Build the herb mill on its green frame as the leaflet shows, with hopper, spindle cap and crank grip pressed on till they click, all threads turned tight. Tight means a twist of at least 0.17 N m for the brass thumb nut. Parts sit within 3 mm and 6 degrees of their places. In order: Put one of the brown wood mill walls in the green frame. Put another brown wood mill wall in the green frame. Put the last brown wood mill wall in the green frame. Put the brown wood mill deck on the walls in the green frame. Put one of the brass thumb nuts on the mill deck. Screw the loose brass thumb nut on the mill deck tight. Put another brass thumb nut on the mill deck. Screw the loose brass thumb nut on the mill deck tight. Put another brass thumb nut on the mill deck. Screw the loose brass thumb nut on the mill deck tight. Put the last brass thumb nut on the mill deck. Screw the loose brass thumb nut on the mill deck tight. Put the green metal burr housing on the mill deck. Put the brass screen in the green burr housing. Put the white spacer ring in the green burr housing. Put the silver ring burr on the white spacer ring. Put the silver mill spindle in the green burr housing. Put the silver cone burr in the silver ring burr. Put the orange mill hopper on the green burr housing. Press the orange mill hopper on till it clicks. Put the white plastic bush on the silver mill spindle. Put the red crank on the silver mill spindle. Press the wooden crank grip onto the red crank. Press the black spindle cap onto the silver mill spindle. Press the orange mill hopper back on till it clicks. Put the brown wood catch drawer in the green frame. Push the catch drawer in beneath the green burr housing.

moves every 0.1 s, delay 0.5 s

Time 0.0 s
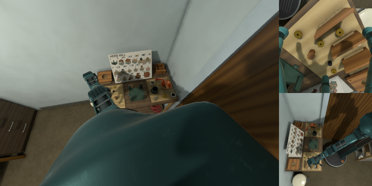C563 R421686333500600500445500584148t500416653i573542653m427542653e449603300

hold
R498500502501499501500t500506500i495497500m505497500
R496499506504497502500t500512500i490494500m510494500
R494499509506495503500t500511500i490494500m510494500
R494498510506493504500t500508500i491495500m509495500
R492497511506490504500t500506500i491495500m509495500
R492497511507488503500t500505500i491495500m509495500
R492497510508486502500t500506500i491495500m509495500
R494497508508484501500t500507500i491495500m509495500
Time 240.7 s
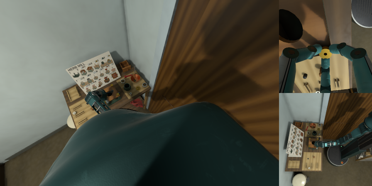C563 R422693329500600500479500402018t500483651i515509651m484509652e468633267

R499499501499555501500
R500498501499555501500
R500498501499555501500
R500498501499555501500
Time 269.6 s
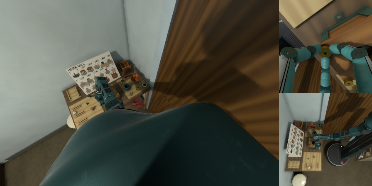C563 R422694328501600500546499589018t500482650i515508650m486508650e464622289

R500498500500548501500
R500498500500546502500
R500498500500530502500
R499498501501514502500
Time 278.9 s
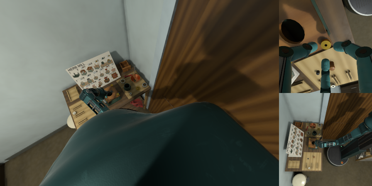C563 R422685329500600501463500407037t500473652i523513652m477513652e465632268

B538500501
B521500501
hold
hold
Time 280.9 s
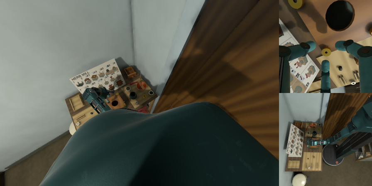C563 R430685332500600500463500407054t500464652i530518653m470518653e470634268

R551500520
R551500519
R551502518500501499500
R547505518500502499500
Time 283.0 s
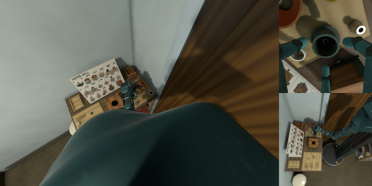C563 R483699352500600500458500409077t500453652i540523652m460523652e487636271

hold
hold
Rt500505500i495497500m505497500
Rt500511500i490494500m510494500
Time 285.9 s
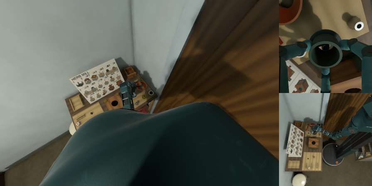C563 R479691349500600501457501410057t500463651i532518651m468519651e486637268

R458492472
R464494476
R473500482
R481506488
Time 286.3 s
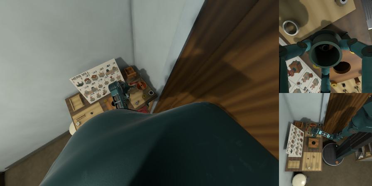C563 R465682340500600501457501410057t500463651i532518651m468519651e484638264

R490509493
R496508497
R500505499
hold
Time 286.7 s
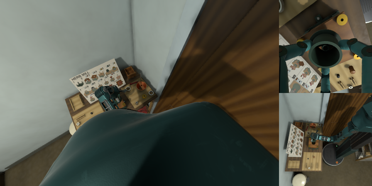C563 R448679329500600501457501410057t500463651i532518651m468519651e479638261

hold
hold
hold
Ri474487489m526486489
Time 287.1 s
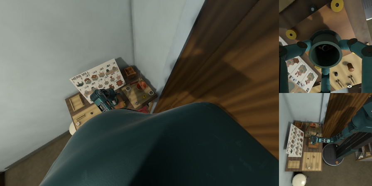C563 R443682325500600500457500410057t500463651i532518651m468519651e478638260

hold
Ri474487489m526486489
Ri474487489m526486489
Ri474487489m526486489
Ri474487489m526486489
R500499500i474487489m526486489
R500502499i474487489m526486489
R500505499501500500500i474487489m526486489
R501506499i474487489m527486489
R500505499i474487489m527486489
R500505499i474487489m527486489
R500505500i474487489m526486489
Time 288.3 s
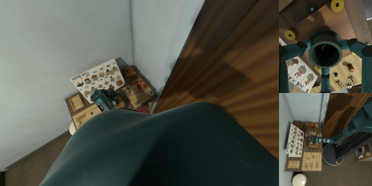C563 R443683325500600500457500410057t500463651i532518651m468519651e478638260

R501504500i474487489m527486489
R501503501i474487489m527486489
Ri474487489m527486489
R500499500i474487489m527486489
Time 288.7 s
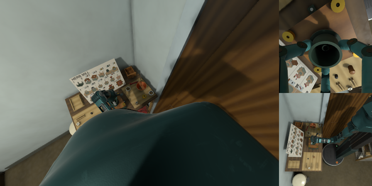C563 R442686325500600501457501410057t500463651i532518651m468519651e479638259

Ri474487489m527486489
Ri474487489m527486489
R500500500t500514496i480490493m520489493
Rt500505499i493497498m507496498
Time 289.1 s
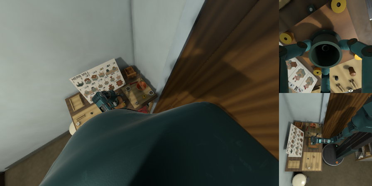C563 R443688325500600501457501410057t500463651i532518651m468519651e479638259

Rt500499500i501500500m499500500
Rt500499500
Rt500499500i501501500m499501500
Rt500498500i502501500m499501500
Rt500497500i502501500m498501500
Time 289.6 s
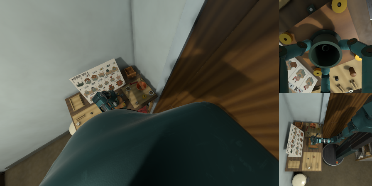C563 R442689325500600501457501410058t500463651i532518651m467519652e479638259

hold
Ri502501500m498501500
Ri502501501
Rt500499501i502501501m498501501
R500499500
Rt500499500
Rt500499500i501500500
hold
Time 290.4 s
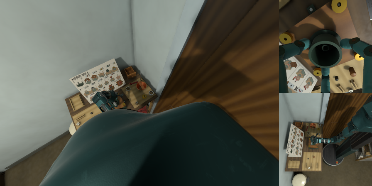C563 R442688325500600501457501410067t500458652i536521652m464521652e479638260

hold
R500489500t500505500i495497500m505497500
R502478500t500511500i490494500m510494500
R511469504t500512500i490494500m511494500
R522470508m507496500
R536484513t500506499i492495498m508495498
R546501516t500502500i498499500m502499500
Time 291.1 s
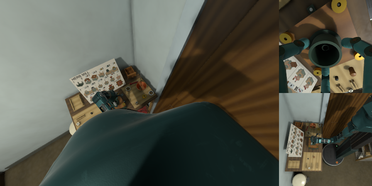C563 R442688325500600501457501410071t500456652i538522652m462522653e479638260

R550512518t500503499i497498499m504498499
R550514518t500511497i488493495m513492495
R550515518t500501500i498499500m502499500
R550515518t500507498i491495497m509495497
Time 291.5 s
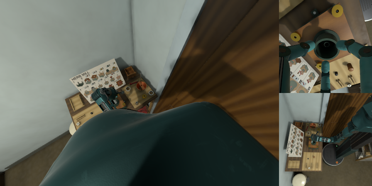C563 R448676327499600501457501410046t500469652i527516652m473516653e481638261

R550515517500500499500t500495502i506503503m493504503
R550514518
R550514518
R550515518
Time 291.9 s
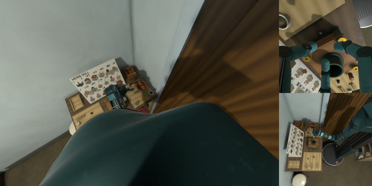C563 R468681335499600501457500410026t500477650i518511649m482510650e487639259

R548517517
R545519516
R534524512
R521527508
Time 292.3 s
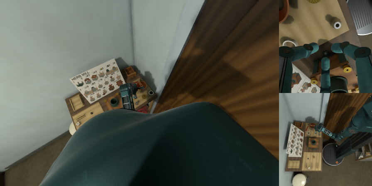C563 R489687342500600500457500410035t500473652i522513652m478513652e491639262

R509524504
R503518501
R500509500
R500503500500500500500
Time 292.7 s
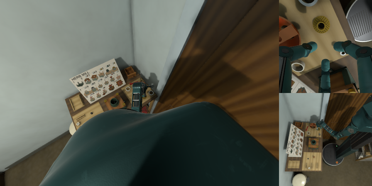C563 R508694349500600500457500410038t500472652i523514652m476514653e495637268

hold
R500500500
R499501500
R499507501
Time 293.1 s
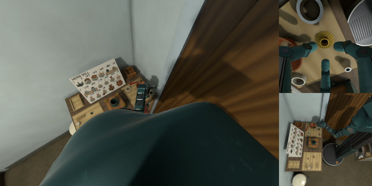C563 R512703350500600500457500410038t500472652i524514652m476514653e496637269

R500514502
R500518502
R501518502
R500516501
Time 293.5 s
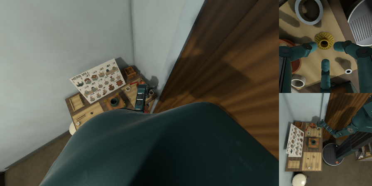C563 R512704350500600500457500410038t500472652i524514652m476514653e496637269

R500512500
R500507499
hold
R500500500
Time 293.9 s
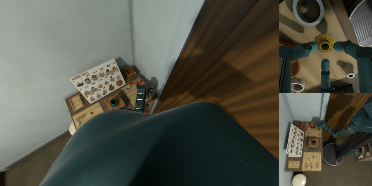C563 R512709351500600500457500410038t500472652i524514652m476514653e496636272

hold
Rt500503500i498499500m503498500
Rt500508500i493496500m508496500
Rt500504500i497499500m503498500
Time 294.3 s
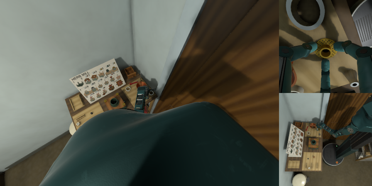C563 R512714351500600500457500409038t500472652i524514652m476514653e496635273

Rt500505498i493496497m507496497
Rt500502500i498499500m502499500
Rt500504501i497498501m503498501
Ri503501501m498501501
Rt500501499i499499499m502499499
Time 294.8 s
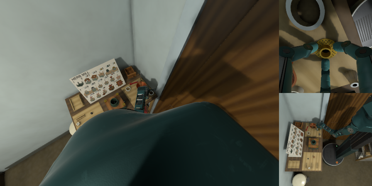C563 R512714351500600500457500410032t500476652i521512652m479512653e496635273

Rt500505496i491495495m509495495
Rt500510495i485491493m515491492
Rt500512494i483490491m517490491
hold
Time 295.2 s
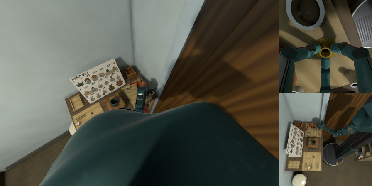C563 R512714351500600500457500410023t500481653i517510653m483510653e496635273

Rt500511495m515491491
hold
hold
R498489499
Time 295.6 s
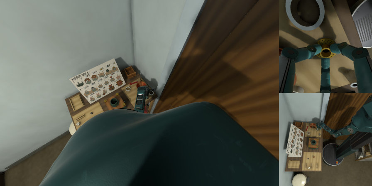C563 R512714351500600500457500410019t500483651i516509651m485509651e496635273

R493477497
R479471492
R464471487
R454472483
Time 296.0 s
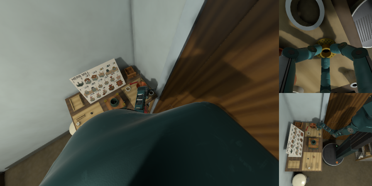C563 R512714351500600500457500410019t500483651i516509651m485509651e496635273

R451473482
R451474482
R451474482
R451474482
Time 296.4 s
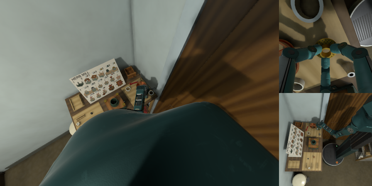C563 R508706350500600500457500410019t500483651i516509651m485509651e495637269

R451474482
R450474482t500510496i484489491
R450474483i484489491
R450474483i484489491
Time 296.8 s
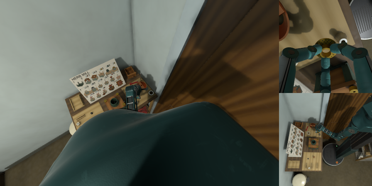C563 R490695343500600501457501410019t500483651i516509651m485508651e490639261

R452475483t500510495i484489491
R455480484i484489491
R461489486i484489491
R473503491i484489490
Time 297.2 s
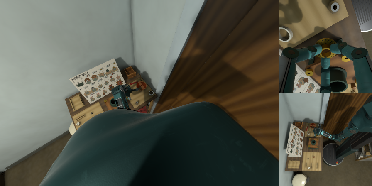C563 R467683334500600501457501410019t500483651i516509651m485508651e485639259

R484515495i484489490
R493517498i484489490
R498512499i484489491
R500506500i484489491m514491492
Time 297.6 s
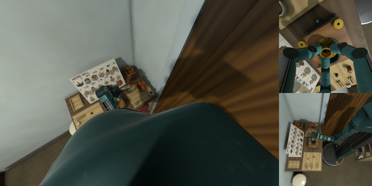C563 R450675328500600501457501410019t500483651i516509651m485508651e480638261

Ri484489491m514491492
R500500500i484488490m514491491
Ri484488490m514491491
Ri484488490m514490491
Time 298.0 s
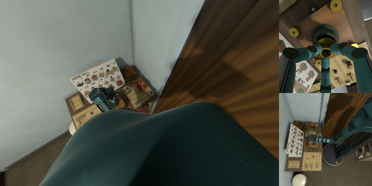C563 R442678325500600500457500410019t500483651i516509651m485509651e477637261

R500501501500500498500i484488491m514490492
R500503501500500496500i484488490m514490492
R499504501500500494500i484488490m514490492
R499504500500500494500i484488491m514490492
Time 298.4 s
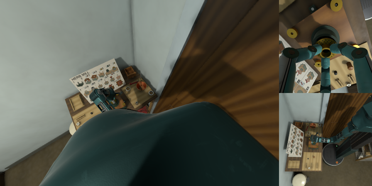C563 R442680325500600500457500410019t500483651i516509651m485509651e477637261

R499503500500500496500i484488491m514490492
R499503500500500498500i484488490m514490491
R498502500i484488490m514490492
Ri484488490m514490492
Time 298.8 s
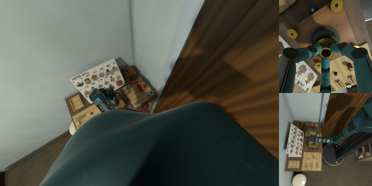C563 R442681325504600500457501410019t500483651i516509651m485509651e476637262

R499500500500500503500i484488490m514490492
R501501500500500505500i484487490m514490492
R502502500500500506500i484487490m514490492
R502503499500500506500i484487490m514490492
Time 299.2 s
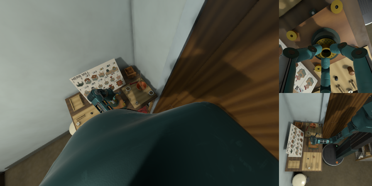C563 R442682326509600500458504410019t500483651i516509651m485509651e475636263

Ri484487490m514490492
R500501500i484487490m514490492
Ri484487490m514490492
Ri484487490m514490492
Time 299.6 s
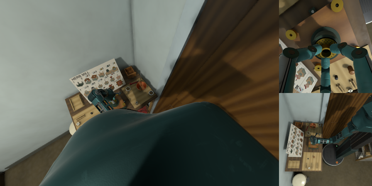C563 R442683325505600500457502410019t500483651i516509651m485509651e476637262

Ri484487490m514490492
Rt500507497i489491493m510493494
Rt500502499i497497498m503498498
Rt500499500i501500500m499500500
Rt500499500m499501500
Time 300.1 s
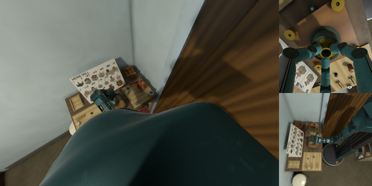C563 R442683325500600500457500410019t500483651i516509651m485509651e477637261

Rt500498500i501501500m499501500
Rt500498500i502501500m498501500
Rt500497500i502501500m498501500
Rt500497500i502501500m497502500
Rt500497500
Rt500498501m498501501
Rt500498501i501501501m498501501
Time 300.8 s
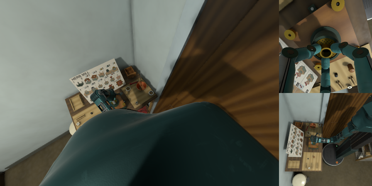C563 R442683325500600500457500410023t500481652i518510652m483510652e477637261

hold
hold
hold
hold
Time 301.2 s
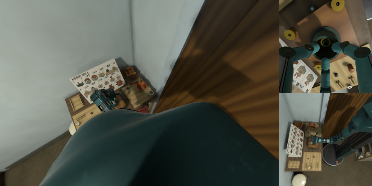C563 R442683325500600500457500410031t500476652i520512652m479512652e477637261

hold
R501489502t500495500i502501500m497502500
R504480506500498500500t500488500i507504500m491505500
R512484522500495500500t500486500i512507500m488507500
R521497537499491500500t500488500i512507500m488507500
R526507547500489500500
R528511550501488500500
R528512550501488500500
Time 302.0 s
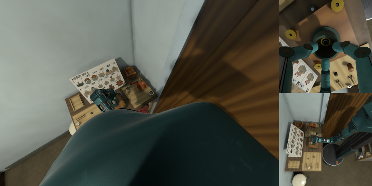C563 R443679326500600500458500409040t500470652i524514653m476514652e477637262

R528512550501488500500
R527512549501488500500
R527513547501489500500
R523514542501490500500
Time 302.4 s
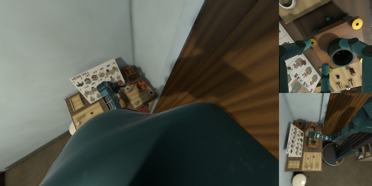C563 R452681343500600499472499404065t500459652i535520653m464521652e478635270

R519516533501492501500
R511517520501495501500
R505516508501498500500
R500509501
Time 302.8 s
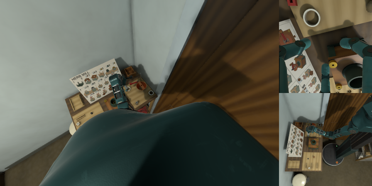C563 R462685361500600499486499401066t500459652i536521653m464521652e480632280

hold
hold
R500501500
hold
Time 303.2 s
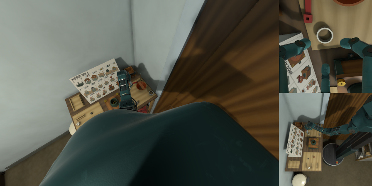C563 R468691372500600499495499400066t500459652i536521653m464521652e482626291

hold
hold
R499505500e500506500
R500513500e500514500
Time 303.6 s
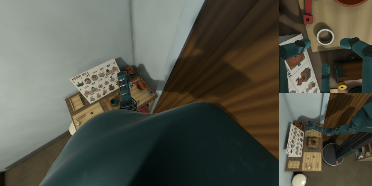C563 R469693373500600500496500400066t500459652i536521653m464521652e482625292

R500520500e500521499
R500522500e500523499
R500519500e500520499
R500511500e500512499
hold
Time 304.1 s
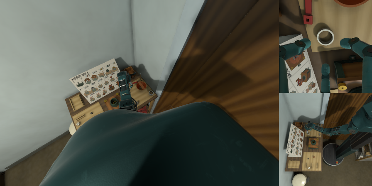C563 R468693373500600500495500400066t500459652i536521653m464521652e482626292

hold
R500502500
R500508500
R500515500
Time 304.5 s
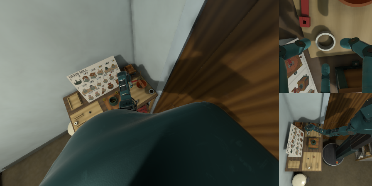C563 R469693373500600500496500400066t500459652i536521653m464521652e482626291

R500519500
R500519500501500500500
R500515500
R500512499
